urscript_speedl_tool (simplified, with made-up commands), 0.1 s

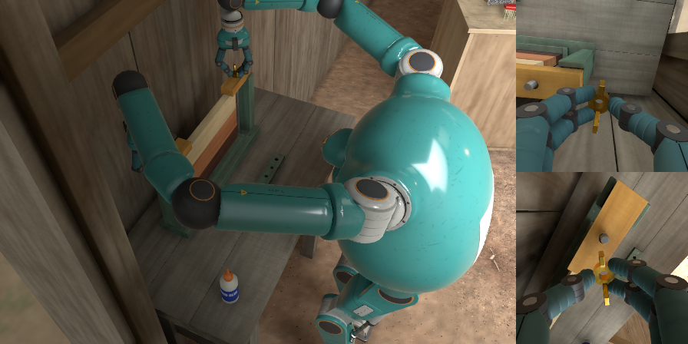R -69 847 1131, 1 100 0, 98 -1 17, 11, tips 0 -15 145, 12 14 146, -12 11 146. L -259 844 760, 0 100 0, -38 0 -92, 11, tips 0 14 145, 12 -15 146, -12 -13 146. Base. Camera 1162, 0 75 66, 100 0 0

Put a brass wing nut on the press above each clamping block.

right: speedl(in_tool([0.000, 0.000, 0.000, 0.00, 0.00, 0.00]), a=5)
right: rq_move(255)
right: set_thumb([0.000, 0.000, 0.000])
right: set_index([0.000, -0.011, -0.006])
right: set_middle([0.000, 0.000, 0.000])
left: speedl(in_tool([0.002, -0.082, 0.010, 0.00, 0.01, -0.76]), a=5)
left: rq_move(255)
left: set_thumb([0.000, 0.000, 0.000])
left: set_index([0.000, 0.000, 0.000])
left: set_middle([0.000, 0.000, 0.000])
set_base([0.000, 0.000, 0.00])
